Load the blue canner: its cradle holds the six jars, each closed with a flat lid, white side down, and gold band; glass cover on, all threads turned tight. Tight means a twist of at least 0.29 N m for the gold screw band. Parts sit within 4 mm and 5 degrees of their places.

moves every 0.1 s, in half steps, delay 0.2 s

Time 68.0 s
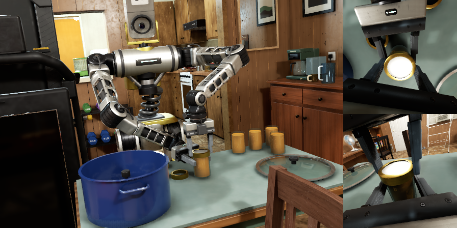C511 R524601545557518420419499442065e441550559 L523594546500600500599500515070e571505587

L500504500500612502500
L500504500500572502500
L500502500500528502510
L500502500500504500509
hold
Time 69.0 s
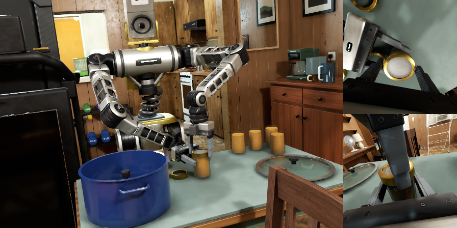C511 R524601545557517420419500442065e441550559 L523595546499600500580500440079e571504587

L500500500500378500500e500502500
L500500500500378500500
L500500500500378500500
L500500500500378500500e500502500
L500500500500378500500
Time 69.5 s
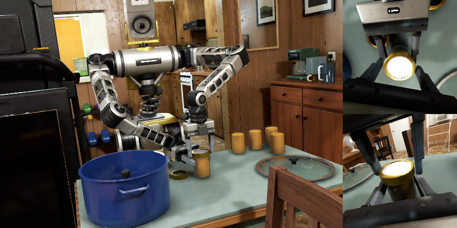C511 R524601545557517420419500442065e441550559 L523594546500600500591500541079e572505587

L500500500500378500500
L500500500500378500500
L500500500500378500500
L500500500500386500500e500500500
L500500500500428500500
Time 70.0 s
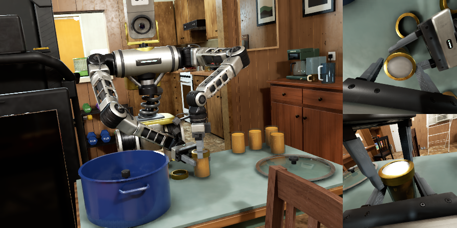C511 R524601545557517420419500442065e441550559 L523595546500600500503500600079e572507587

L500500500500472500476
hold
hold
hold
L500500500500510500500
L500500500500550500500
